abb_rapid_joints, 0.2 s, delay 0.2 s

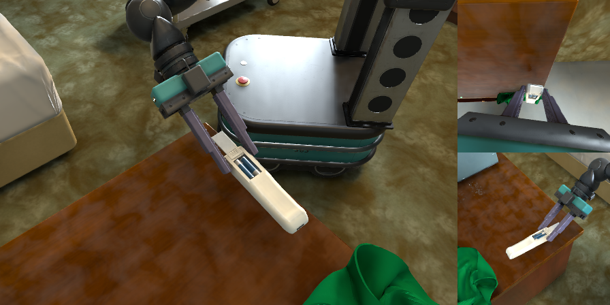R joints -55 71 86 58 -72 -90, 219 623 71, -59 57 -57, -76 -63 15, 45. Torso joints 424. Camera 231 1012 561, 1 -63 -78, -100 -5 3
MoveAbsJ [-55.3,70.8,85.5,58.3,-71.5,-90.5], vmax, fine, tool0;
g_MoveTo 44.6;
Set_torso [423.8];

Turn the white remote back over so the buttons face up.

MoveAbsJ [-55.2,71.7,88.0,66.3,-73.6,-50.9], vmax, fine, tool0;
g_MoveTo 38.7;
